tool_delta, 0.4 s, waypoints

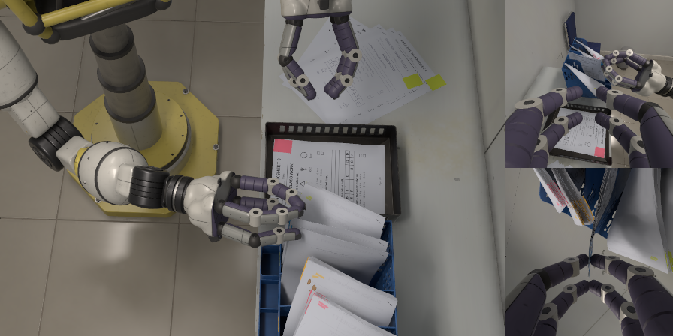R 84 1439 546, 95 -16 -28, 32 48 81, 0, tips 30 -11 236, 29 15 236, -29 9 236, -29 -10 236. L 145 1336 809, 7 62 -79, -100 0 -9, 25, tips 30 25 235, 29 -25 235, -29 -25 235, -29 26 234. Camera 2491, 0 91 42, 100 0 0

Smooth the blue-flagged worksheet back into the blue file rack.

R459484500499500501499t500516493i500476490m500476489r500524489 L500500500500500500501t500501500i500500500m500500500r500500500
